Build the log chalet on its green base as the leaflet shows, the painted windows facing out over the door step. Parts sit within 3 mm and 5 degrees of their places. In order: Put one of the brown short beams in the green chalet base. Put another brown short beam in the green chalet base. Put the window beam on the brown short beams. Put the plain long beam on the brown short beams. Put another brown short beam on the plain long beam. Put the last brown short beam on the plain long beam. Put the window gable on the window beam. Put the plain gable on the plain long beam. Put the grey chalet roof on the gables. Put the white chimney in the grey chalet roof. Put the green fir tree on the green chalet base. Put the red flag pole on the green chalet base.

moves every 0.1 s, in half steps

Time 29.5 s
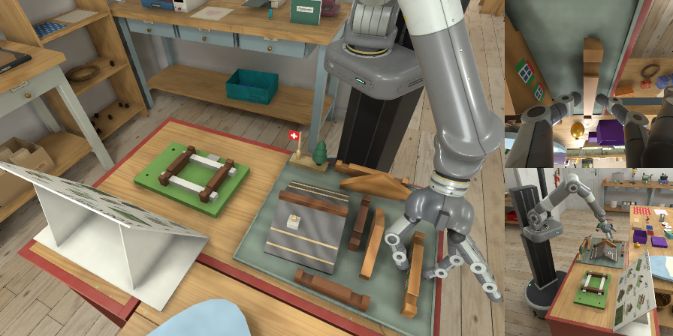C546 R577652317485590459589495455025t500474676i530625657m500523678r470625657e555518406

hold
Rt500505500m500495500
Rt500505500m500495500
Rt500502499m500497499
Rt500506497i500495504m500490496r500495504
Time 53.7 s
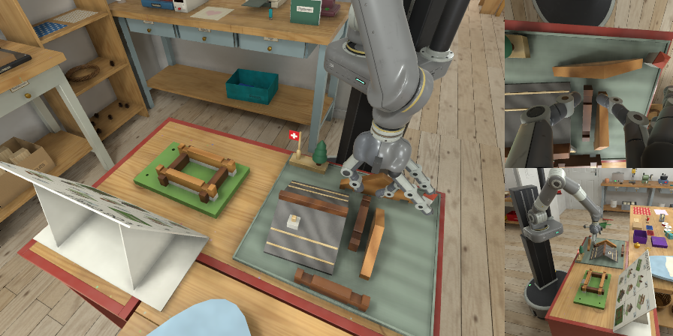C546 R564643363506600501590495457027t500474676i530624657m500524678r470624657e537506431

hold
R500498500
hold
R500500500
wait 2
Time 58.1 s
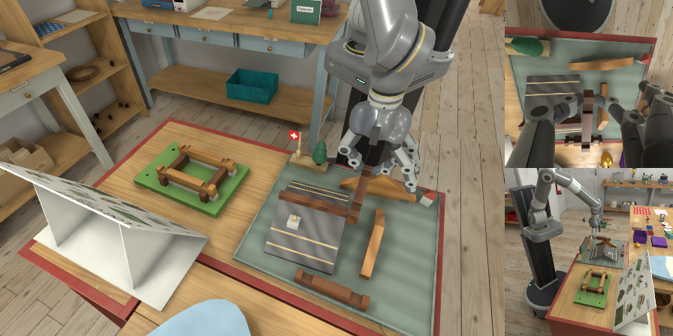C546 R557624366506600500590494457013t500480675i530595676m500517677r470595676e540498443

R421446530500500500500
R412462533
R408476536500502500500
R406484536
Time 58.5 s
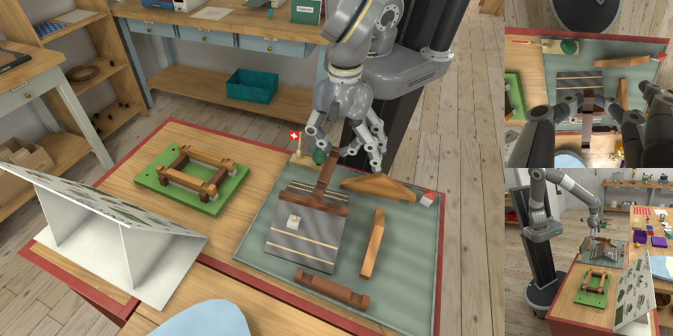C546 R538616373507600499590494456013t500480675i530595676m500517677r470595676e540494455

R404492538
R404498538
R404504536498502502500
R404508536
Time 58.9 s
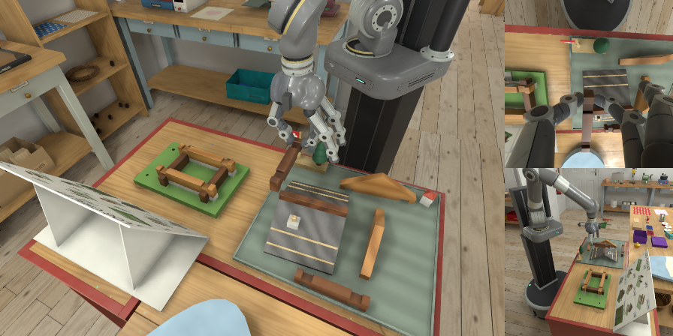C546 R517616381506600499589494456013t500480675i530595676m500517677r470595676e536494462

R404514538
R404516536e459522524
R406520538498502500500
R408524536
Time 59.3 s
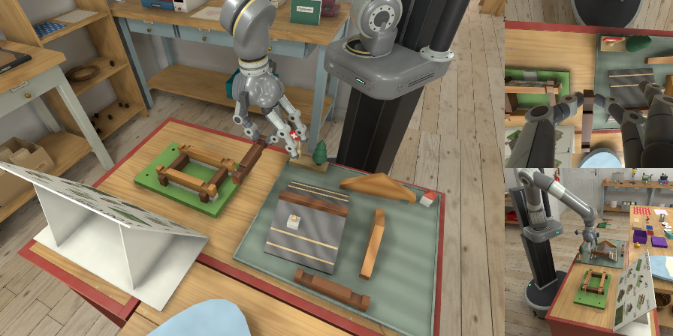C546 R496620390507600498589493455013t500480675i530595676m500517677r470595676e527499468

R410530535
R414536533
R425538529
R441538525498502502500
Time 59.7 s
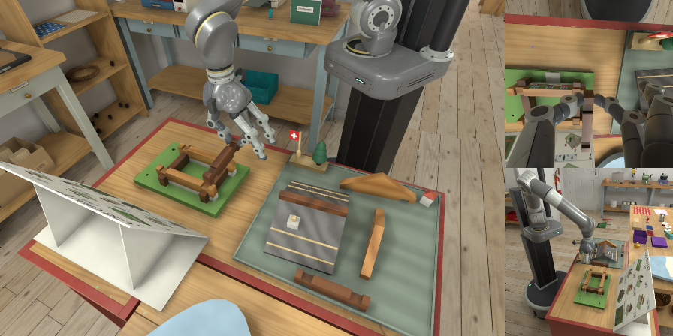C546 R478628396507600498589493455013t500480675i530595676m500517677r470595676e518506470

R462538516
R477534507
R490518501
hold
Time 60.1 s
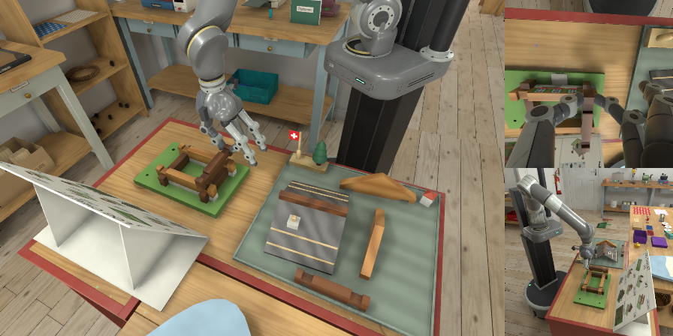C546 R474634398506600497589493455013t500480675i530595676m500517677r470595676e513511470

hold
hold
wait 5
R500506500
R498512500
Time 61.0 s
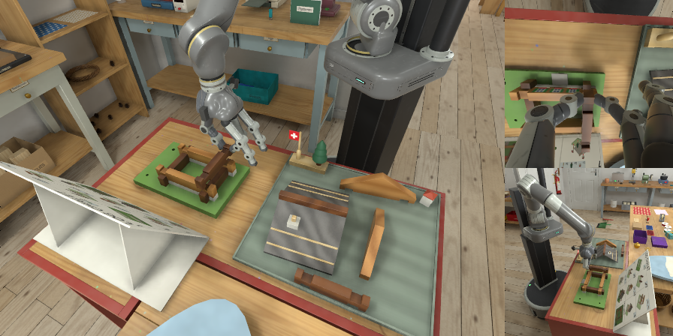C546 R474634398506600497589493455013t500480675i530595676m500517677r470595676e513511470

R498512500
R500510500
R502512500
R500512500
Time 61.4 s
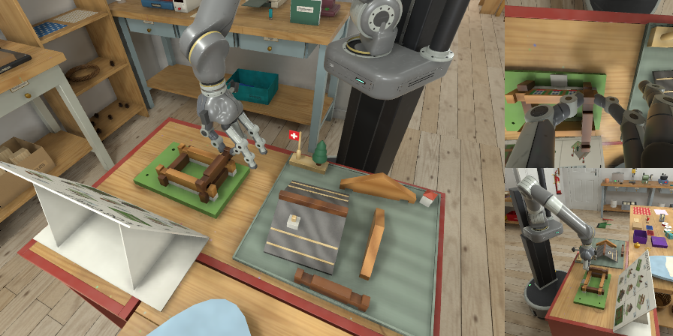C546 R474637398506600497589493454013t500480675i530595676m500517677r470595676e512512470

R500512500
R500510500
R500510500
R500510500
